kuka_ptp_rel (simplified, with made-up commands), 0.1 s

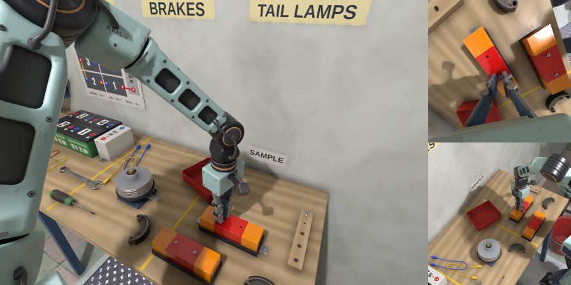R joints -44 40 -42 113 40 42 -110, 468 87 79, 0 1 -100, -100 4 0, 15. Torso joints 388. Camera 135 -193 608, 61 57 -55, 68 -73 -1

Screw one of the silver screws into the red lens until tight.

PTP_REL {A1 1.63, A2 -0.62, A3 2.12, A4 -0.06, A5 -2.16, A6 -0.73, A7 -11.11}
